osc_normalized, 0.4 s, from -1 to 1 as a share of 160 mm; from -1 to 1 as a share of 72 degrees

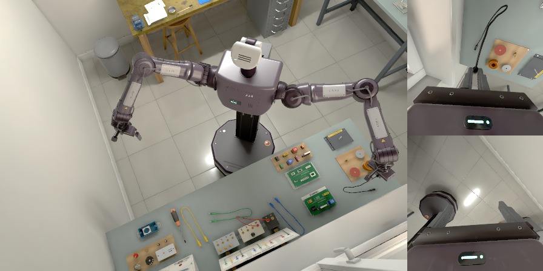R 403 -590 212, 0 0 -100, 0 -100 0, 110. L 232 744 264, -5 33 -94, -61 -76 -23, 11. Base. Camera 831 162 1729, -34 -21 -92, -33 94 -9

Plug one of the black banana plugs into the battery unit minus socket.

[0.000, 0.000, 0.000, 0.000, 0.000, 0.000, -1.00, 0.075, -0.076, 0.545, -0.068, -0.260, 0.147, 1.00, 0.000, 0.000, 0.000]
